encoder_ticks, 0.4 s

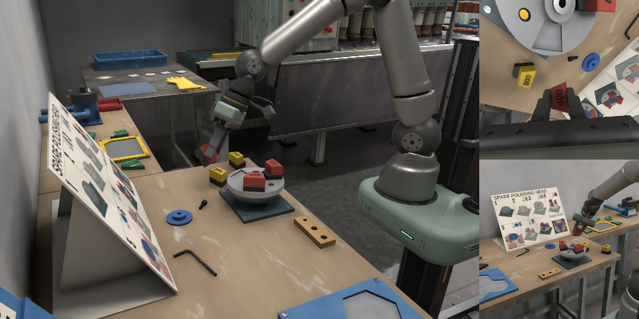R joints 57 16 42 113 0 29 25, 551 -142 108, 47 4 -88, 60 72 35, 25. Torso joints 432. Base. Camera 842 655 471, -38 -83 -41, -91 41 1
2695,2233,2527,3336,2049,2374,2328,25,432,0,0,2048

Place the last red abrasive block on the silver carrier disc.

2692,2212,2512,3350,2138,2383,2446,0,432,0,0,2048
